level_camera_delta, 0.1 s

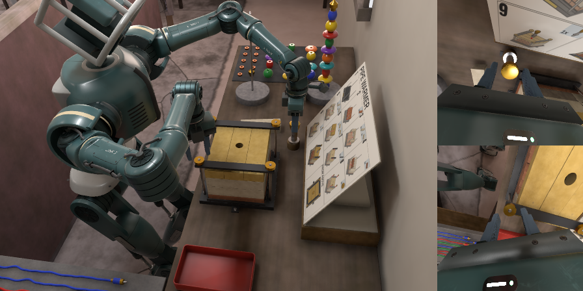R -125 771 814, 0 100 0, 95 0 33, 44. L 184 862 1025, 1 100 0, -19 0 -98, 52. Base. Camera 955, -6 68 73, 100 9 0

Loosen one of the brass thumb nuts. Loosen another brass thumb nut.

R500500500 L500467500500501500500 B500500500
